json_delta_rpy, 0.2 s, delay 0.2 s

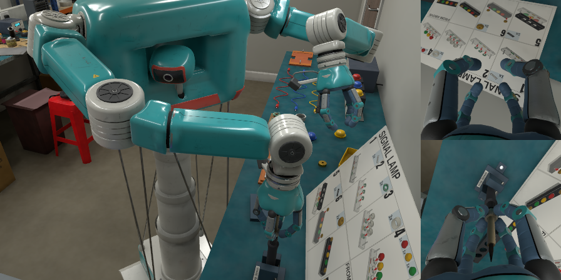R 522 -9 968, -1 0 -100, 87 50 -1, 15, tips 0 -14 124, 14 0 123, 0 14 123, -14 0 123. L 437 234 1099, 47 -6 -88, -88 -15 -46, 40, tips 0 27 123, 26 0 123, 0 -26 123, -26 0 123. Base. Camera 871 -360 1489, -73 42 -54, 51 86 -1

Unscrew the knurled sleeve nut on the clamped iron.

{"right": {"position": {"x": 0.0, "y": 0.3, "z": 0.4}, "rotation": {"roll": 0.0, "pitch": -0.1, "yaw": -23.8}, "grip": 0.20, "thumb": {"thumb_x": 0.0, "thumb_y": -1.9, "thumb_z": -0.5}, "index": {"index_x": 1.2, "index_y": 0.0, "index_z": 0.0}, "middle": {"middle_x": 0.0, "middle_y": 1.7, "middle_z": 0.0}, "ring": {"ring_x": -1.9, "ring_y": 0.0, "ring_z": 0.1}}}
